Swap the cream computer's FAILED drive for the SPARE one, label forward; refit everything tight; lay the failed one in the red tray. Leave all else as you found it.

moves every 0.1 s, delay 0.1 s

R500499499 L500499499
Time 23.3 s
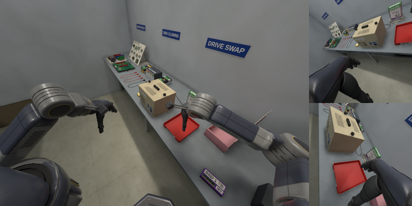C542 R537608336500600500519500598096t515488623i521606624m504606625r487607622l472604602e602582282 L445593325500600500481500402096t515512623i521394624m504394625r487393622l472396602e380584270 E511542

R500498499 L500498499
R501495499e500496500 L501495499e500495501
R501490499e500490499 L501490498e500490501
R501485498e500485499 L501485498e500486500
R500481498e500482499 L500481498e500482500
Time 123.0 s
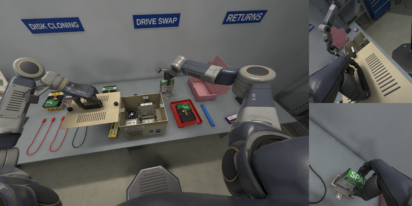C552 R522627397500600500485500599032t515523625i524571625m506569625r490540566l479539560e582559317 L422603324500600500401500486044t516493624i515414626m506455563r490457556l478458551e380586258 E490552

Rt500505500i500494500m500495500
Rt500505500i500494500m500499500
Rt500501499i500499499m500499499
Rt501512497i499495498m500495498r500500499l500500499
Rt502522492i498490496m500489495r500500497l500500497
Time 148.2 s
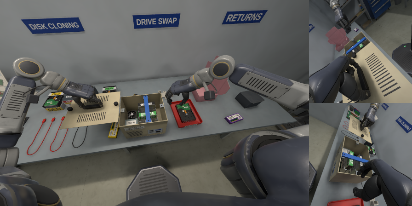C552 R527599327499600500404499529036t515521624i524572625m506572626r490540566l478539559e617551278 L422603325500600500401500486044t516493625i515414626m506455563r490457556l478458551e379586259 E490552

R521495496500505499500
R510497498
R503499499500501500500
hold
Lt500482499
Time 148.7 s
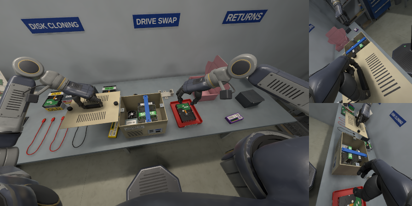C552 R537596326500600500407500537036t515521624i524572625m506572626r490540566l478539559e620550268 L422602325500600500401500486044t516493625i515414626m506455563r490457556l478458551e379586259 E490552

hold
hold
hold
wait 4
L508498500
L517498501
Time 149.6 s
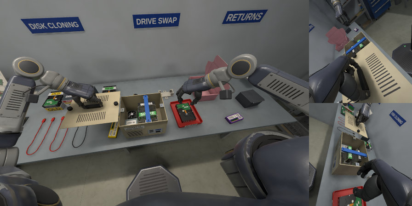C552 R537596326500600500407500537036t515521624i524572625m506572626r490540566l478539559e620550268 L422602325500600500401500486044t515493624i515414626m506455563r490457556l478458551e379586259 E490552

L527498502
L534499504501500500500
L542499505e509500517
L547498506e511498521
L549498506e513498523
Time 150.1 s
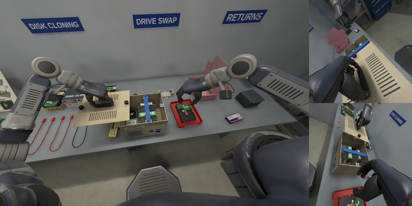C552 R537596326500600500407500537036t515521624i524572625m506572626r490540566l478539559e620550268 L437603327500600500401500486044t515493624i515414626m506455563r490457556l478458551e383587265 E490552

L549499506501499499500e515498524
L549499506e516497525
L548499506e518496526
L545499505e520496525
L540500504e519497521
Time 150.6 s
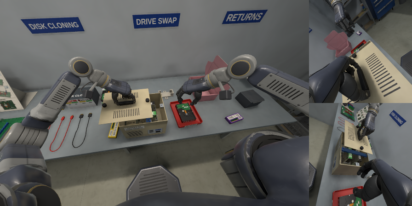C552 R537596326500600500407500537036t515521624i524572625m506572626r490540566l478539559e620550268 L464603331500600501401500485044t515493624i515414626m506455563r490457556l478458551e391585279 E490552

L531504503e515500515
L521508502e511503509
L513512501e507506503
L508512500e505507500
L503507499e502505499
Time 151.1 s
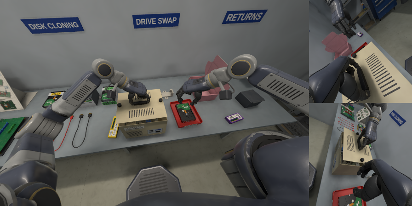C552 R537596326500600500407500537036t515521624i524572625m506572626r490540566l478539559e620550267 L480607333500600501401501485044t515493624i515414626m506455563r490457556l478458551e399586286 E490552

L501501498501500500500e500501500
hold
L499497499
hold
hold
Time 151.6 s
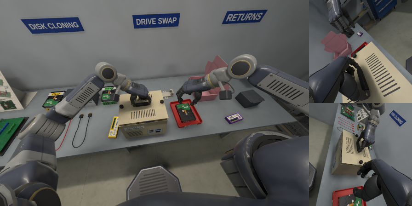C552 R537596326500600500407500537036t515521624i524572625m506572626r490540566l478539559e620550267 L481610333501600502401501485044t515493625i515414626m506455563r490457556l478458551e400587286 E490552

hold
L498498499
hold
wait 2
L499500498
L499503497
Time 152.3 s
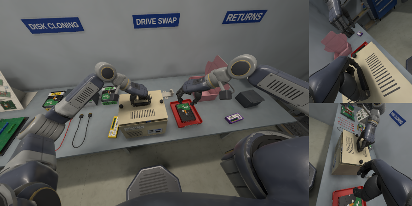C552 R537596326500600500407500537036t515521624i524572625m506572626r490540566l478539559e620550267 L481610334501600502401501485044t515493625i515414626m506455563r490457556l478458551e399587286 E490552

L499505497500501499500
L500504497
hold
L499499498501500500500
hold
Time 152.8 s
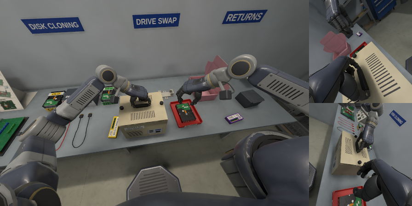C552 R537596326500600500407500537036t515521624i524572625m506572626r490540566l478539559e620550267 L481612333502600502401502486044t515493624i515414626m506455563r490457556l478458551e399589285 E490552

hold
hold
hold
hold
L500498498
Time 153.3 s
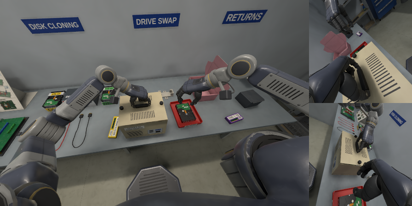C552 R537596326500600500407500537036t515521624i524572625m506572626r490540566l478539559e620550267 L481612333501600502401502486044t515493624i515414626m506455563r490457556l478458551e399589284 E490552

hold
hold
L500499499
hold
hold
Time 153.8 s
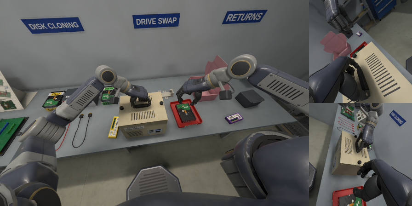C552 R537596326500600500407500537036t515521624i524572625m506572626r490540566l478539559e620550268 L481612333501600502401502486044t515493625i515414626m506455563r490457556l478458551e399589284 E490552

L500498499
L500499499500501501500
L499500499
L499500499
hold
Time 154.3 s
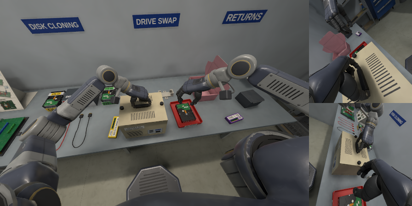C552 R537596326500600500407500537036t515521624i524572625m506572626r490540566l478539559e620550267 L481613333501600502401501487044t515493625i515414626m506455563r490457556l478458551e400589285 E490552

hold
hold
L500499498
L500499499500500499500
hold
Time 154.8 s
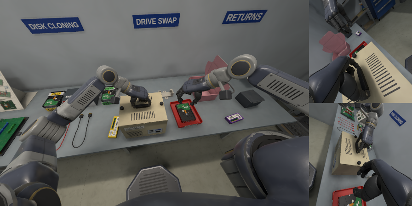C552 R537596326500600500407500537036t515521624i524572625m506572626r490540566l478539559e620550267 L481613333501600502401501487044t515493624i515414626m506455563r490457556l478458551e400589285 E490552

hold
L499498498
hold
hold
hold
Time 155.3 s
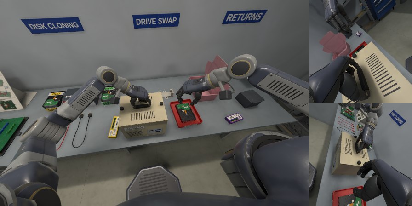C552 R537596326500600500407500537036t515521624i524572625m506572626r490540566l478539559e620550267 L481613333501600502401502487044t515493625i515414626m506455563r490457556l478458551e399590284 E490552

hold
L500500499
L500501499
L499501498
L499502498t500487499i501513499
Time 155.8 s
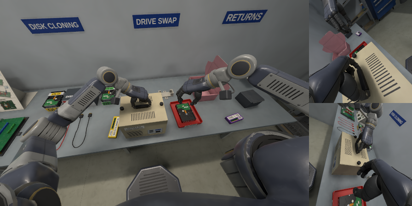C552 R537596326500600500407500537036t515521624i524572625m506572626r490540566l478539559e620550267 L481614333501600502401502487044t515493625i515414626m506455563r490457556l478458551e400590284 E490552

Lt500496500i500504500
Lt500501500i500499500
L499501499500500500500t500502500i500498500
Lt500503500i500497500
Lt500504500i500496500
hold
L499500499t500503500
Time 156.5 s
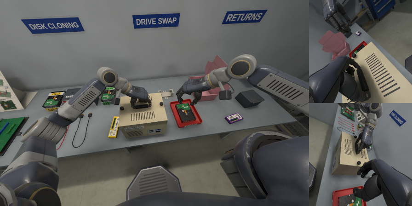C552 R537596326500600500407500537036t515521624i524572625m506572626r490540566l478539559e620550268 L481615333501600502401501487049t515496624i514410625m506455563r490457556l478458551e400590284 E490552

Lt500503500
hold
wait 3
R499496499 L500497499t501500500
R499492499e500492502 L500493499e499491500
R499487498e500486502 L499487499m500501504r500501502l500501501e499485499
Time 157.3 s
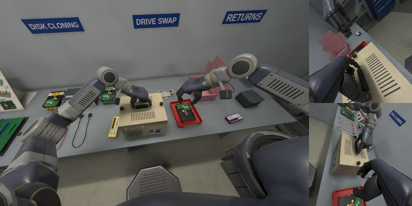C552 R537596326500600500407500537036t515521624i524572625m506572626r490540566l478539559e620550268 L481614333501600502401501487053t515500624i514408625m506455563r490457556l478458551e400590284 E490552

R500483498e500482501 L499482498t500499500m500502507r500502506l501502505e500482499
R500479498e500480501 L500479498m500502508r500502504l500501504e500480500
R499474499e499477502 L500475499t499500500i500499500m500500506r500503504l500501503e500477501
R499472499e499476503 L499472499m500499505r500502504l500500502e500476502
R499475499e499478502 L499475499e500478501
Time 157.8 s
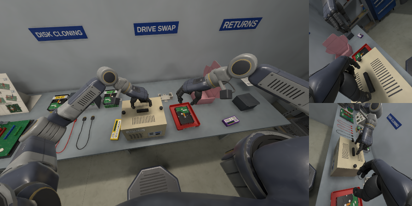C552 R537595326500600500407500537036t515521624i524572625m506572626r490540566l478539559e620551268 L481614333501600502401501487052t515499624i514408625m506457571r490460561l478460555e399591284 E490552

R499479498e500480502 L499479499e500480501
R500481498e500482502 L500481499r500500502l500500502e501481500
R500480499e500480502 L500480499e501480500
R500477499e499478502 L499477498e500478500
R499478498e499479502 L499479498r500499501l501501502e500479500
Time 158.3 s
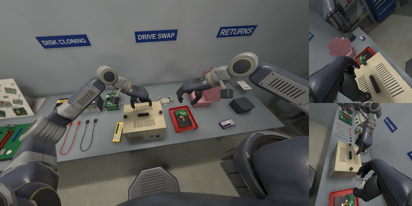C552 R537595326500600500407500537036t515521624i524572625m506572626r490540566l478539559e620550268 L481613333501600502401501487053t515500624i514407625m506456574r490461565l478460558e400589285 E490552

R499479498e500479502 L499479499e500480500
R499479499e499479502 L499479499e500479501
R500481499e500481502 L500481499e500481500
R499480498e500481502 L500480499e501480500
R499479498e500479502 L499478499e500479500
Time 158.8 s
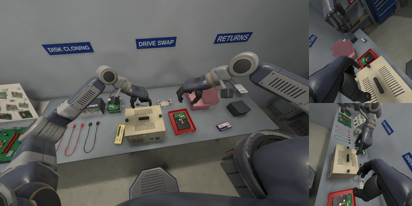C552 R537595326500600500407500537036t515521624i524572625m506572626r490540566l478539559e620551268 L481613333501600502401501487053t515500624i514407625m506456574r490460566l479461559e399590285 E490552

R499479499e499479502 L499479498e500480500
R500479499e499480502 L499479498e500480500
R499479498e500480502 L499479499e500480500
R499479498e500479502 L499479499e500479500
R500478499e499479502 L500479498e500479500
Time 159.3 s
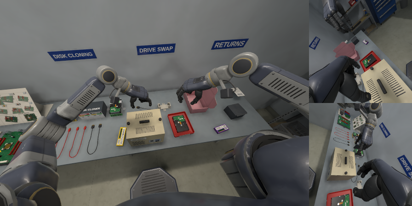C552 R537595325500600500407500537036t515521624i524572625m506572626r490540566l478539559e620551268 L481613333501600502401501487053t515500624i514407625m506456574r490460566l479461559e399590285 E490552

R500479499e500479502 L500480498e500480500
R499483498e500481502 L499483499e501482499
R499489498e500485502 L499488499e500486499
R499494499e500492502 Le499492499
hold
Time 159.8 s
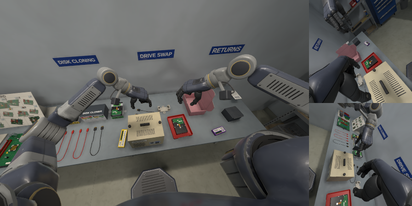C552 R537596326500600500407500537036t515521624i524572625m506572626r490540566l478539559e620551268 L481615333501600502401501487053t515500624i514407625m506456574r490460566l479461559e399590284 E490552

L500498499
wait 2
L499499498
Li501499500m500500501
Lt500503500i503496500m500499512
Lt500507500i506491500m499488534
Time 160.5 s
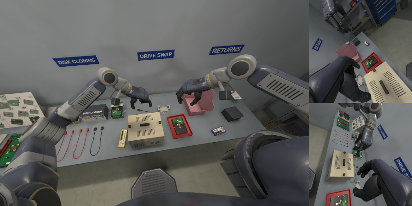C552 R537596326500600500407500537036t515521624i524572625m506572626r490540566l478539559e620550268 L481615333501600502401501487053t515500624i515407625m506456574r490460566l479461559e399590284 E490552

Lt500511499i506490499m499459547
Lt500510499i506491499m500445539
Lm501450518
Lm501472503
Lm501488499
